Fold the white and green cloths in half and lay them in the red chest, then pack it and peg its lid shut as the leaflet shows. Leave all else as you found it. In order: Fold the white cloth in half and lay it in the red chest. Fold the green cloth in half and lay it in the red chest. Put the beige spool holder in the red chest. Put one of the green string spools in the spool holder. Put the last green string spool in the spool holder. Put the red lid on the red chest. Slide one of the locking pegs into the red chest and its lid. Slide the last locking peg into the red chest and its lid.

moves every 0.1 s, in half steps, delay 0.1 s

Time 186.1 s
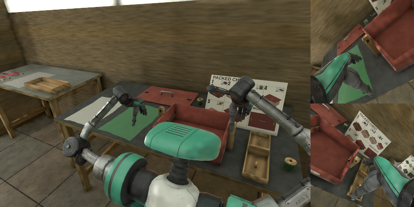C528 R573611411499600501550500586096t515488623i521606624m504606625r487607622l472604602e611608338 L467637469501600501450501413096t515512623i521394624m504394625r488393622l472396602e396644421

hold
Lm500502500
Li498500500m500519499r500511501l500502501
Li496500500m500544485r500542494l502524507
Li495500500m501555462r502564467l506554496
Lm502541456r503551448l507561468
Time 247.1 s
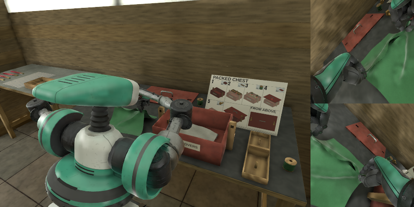C528 R468642504500600499538501593000t516542623i516559624m506544565r490542558l478541552e518602420 L424641529499600499432499426000t515461623i516446624m507456566r490458558l479459553e342608460

R490406483 L493406483
R483404467504500499500e497450490 L486404471503500498500
R478402457508500497500e499446486 L480404460505500496500
R475402449508500497500e498446484 L477402455506500495500
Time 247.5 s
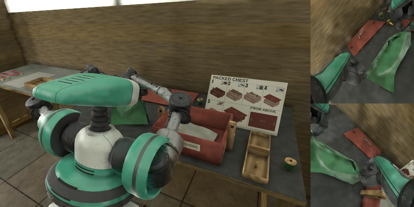C528 R466622500500600501538499593000t516542623i516559624m506544565r490542558l478541552e517593419 L422622526501600500432501426000t515461623i516446624m507456566r490458558l479459553e343604460

R474406447508500497500 L476404451505500494500
R474408447508502497500 L477406452505500494500
R475408446508502497500e488434474 L479408451505500494500
R483408443508500497500e495420459 L488408447506500495500
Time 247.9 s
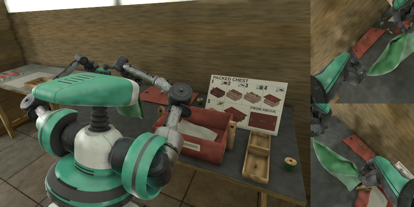C528 R461602490503600507538492592000t516542623i516559624m506544565r490542558l478541552e516582415 L417602516505600505433507426000t515461623i516446624m507456566r490458558l479459553e340602457

R498412437506500495500e506424448 L502410442506500495500
R527430433505498496500e531438437 L532426436505498496500
R558448434e557462436 L560446433502498496500
R584470438503498500500e578492440 L582470437
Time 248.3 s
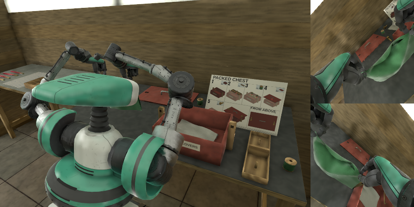C528 R460584477505599513538486592000t516542623i516559624m506544565r490542558l478541552e518567405 L418584504509599510434513426000t515461623i516446624m507456566r490458558l479459553e342598458

R596486444e584512443 L593486441500500500500
R598496448e582522442 L597496446500498500500
R598496450499498498500e576526439 L597496446
R596496449e571530435 L596496444
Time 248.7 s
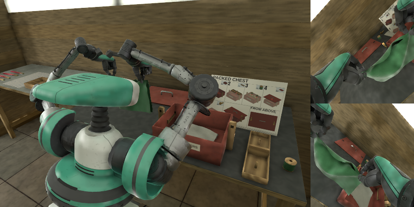C528 R479580464505599515537485592000t516542623i516559624m506544565r490542558l478541552e535567392 L436580491509599511435514426000t515461623i516446624m507456566r490458558l479459553e352591465

R598496448e565532430 L596496444502498499500
R598498448500498500500e558536427 L596498444
R598498448e551538425 L596498444
R598496448e546540421 L597496446500500497500
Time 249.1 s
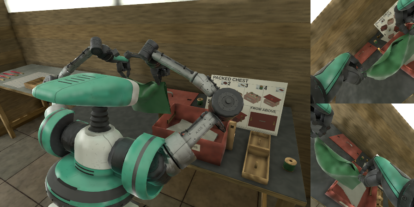C528 R500580453505599515535484592000t516543623i516559624m506544565r490542558l478541552e549575377 L457579479510599511436515425000t515461623i516446624m507456566r490458558l479459553e367583470

R596496449e537540423 L595496447500498497500
R595496447499498498500e530540423 L594496446502498499500e585458494
R596498449e523542423 L596498444502498499500e588458487
R596496449502498499500e517540425 L596496444
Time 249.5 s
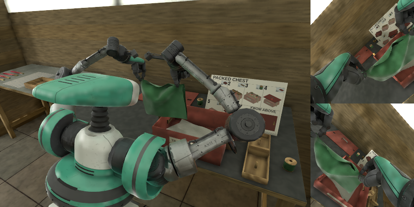C528 R520579442505599515534484593000t516543623i516559624m506544565r490542558l478541552e557583360 L477579468510599512437515424000t515461623i516446624m507456566r490458558l479459553e385574471

R596496449e510536426 L594498446
R590496451e505534436 L588496450502498499500
R580496456500498500500e502530449 L578498455
R561498468e499518461 L559498466
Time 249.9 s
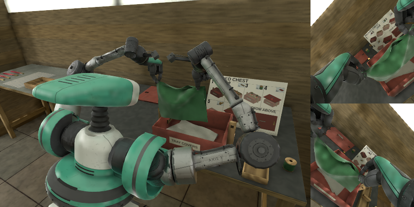C528 R541579431505599516533483593000t516543623i516559624m506544565r490542558l478541552e560591345 L497578456510599513437516424000t515461623i516446624m507456566r490458558l479459553e405566466

R541498478e499514476 L539498476500500497500
R520498487e499506488 L519498489
R509500496 L508500497
hold
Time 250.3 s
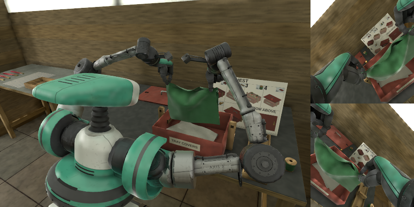C528 R551579426505599516532483593000t516543623i516559624m506544565r490542558l478541552e560595339 L507578451510599513438517423000t515461623i516446624m507456566r490458558l479459553e414564461

hold
L499498498
hold
hold
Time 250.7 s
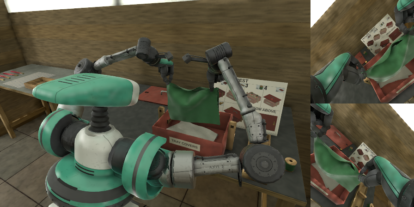C528 R551578426505599516533483593000t516543623i516559624m506544565r490542558l478541552e560595338 L507578451511599513438517424000t515461623i516446624m507456566r490458558l479459553e414564461

L500500500
hold
hold
R497498500
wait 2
R500500500
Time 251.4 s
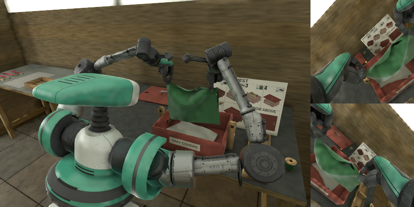C528 R551578426505599516533483593000t516543623i516559624m506544565r490542558l478541552e560595339 L507578451511599513438517424000t515461623i516446624m507456566r490458558l479459553e414564461

hold
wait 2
R497526500 L496528498
R497556500 L495558496
R497576500 L495578496502500499500
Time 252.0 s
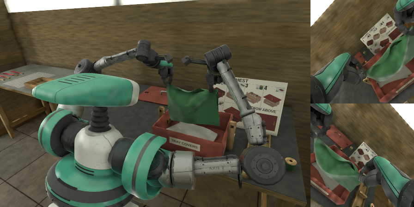C528 R550582426505599516533483593000t516543623i516559624m506544565r490542558l478541552e560595338 L507582450511599513438517423000t515461623i516446624m507456566r490458558l479459553e414565462

R497582500 L496582498
R499586498502498499500 L497588500e496524518
R499588498 L499588498
R499588498500500500500 L499588498
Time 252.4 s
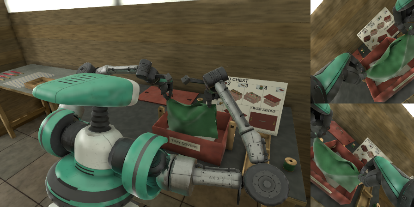C528 R550600426506598517532482593000t516543623i516559624m506544565r490542558l478541552e558602328 L506600450511598514438518423000t515461623i516446624m507456566r490458558l479459553e412571467

R500586500 L500586500
R504578509 L504578509
R510566520 L510568520e503522510
R517556530 L515558531e506522508
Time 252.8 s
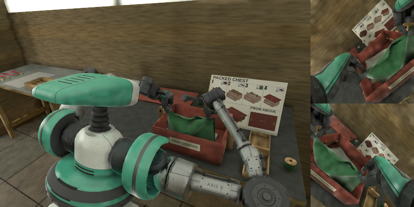C528 R551618427506598516532483593000t516543623i516559624m506544565r490542558l478541552e555607319 L507617451511598514438518424000t515461623i516446624m507456566r490458558l479459553e413578471

R521550539 L520550537
R524546542 L522546541
R521546542 L522546543
R520546540 L521544542
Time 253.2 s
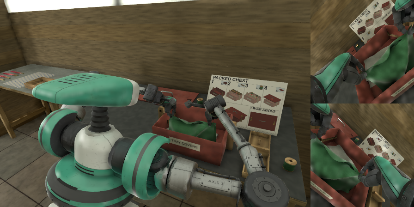C528 R556628435506599516532483593000t516543623i516559624m506544565r490542558l478541552e556607323 L512628459511598513438517423000t515461623i516446624m507456566r490458558l479459553e414583473

R522546541 L521546542500500500500
R522544541 L522546541e510518503
R522546541 L522546541e510520503
R522544541 L522544541
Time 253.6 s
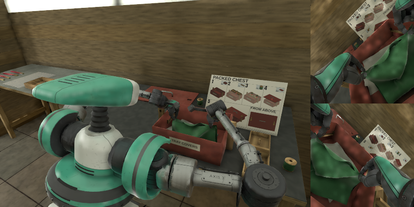C528 R560638444506599516532483593000t516543623i516559624m506544565r490542558l478541552e559608329 L517638468511599513438517423000t515461623i516446624m507456566r490458558l479459553e416588474

R522544541 L522546541
R521546542 L521546539
R521546542e509504538 L520546540
R521546539 L521546542
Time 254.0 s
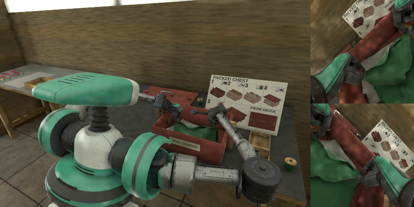C528 R565648453506599516532483593000t516543623i516559624m506544565r490542558l478541552e561610337 L521648477511599513438517423000t515461623i516446624m507456566r490458558l479459553e418594475

R522544541 L522546541e516522498
R522544541 L522544541
R521544539 L521542539
R518538534 L518540534
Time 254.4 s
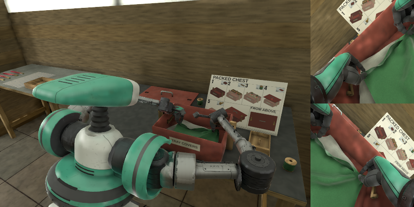C528 R570658462506599516532483593000t516543623i516559624m506544565r490542558l478541552e562612345 L526658486511599513438517423000t515461623i516446624m507456566r490458558l479459553e421600475

R513530528 L515530527
R508516514 L506516515
hold
hold
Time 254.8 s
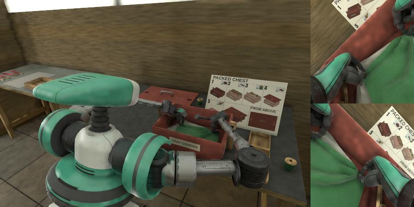C528 R573664467506599516532483593000t516543623i516559624m506544565r490542558l478541552e563614351 L529663491511599513438517423000t515461623i516446624m507456566r490458558l479459553e424604474

hold
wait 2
Rt500501500i500498500m500500501r500500501l501500501 Lt500499500i500502500
Rt500496501i500501501m500501503r500500503l500500502 Lt500503500i500498500m500501503r500500502l501501502
Rt499490502i499503501m500500504r500499504l501498505 Lt500507501i499493501m499501505r500501504l500501503
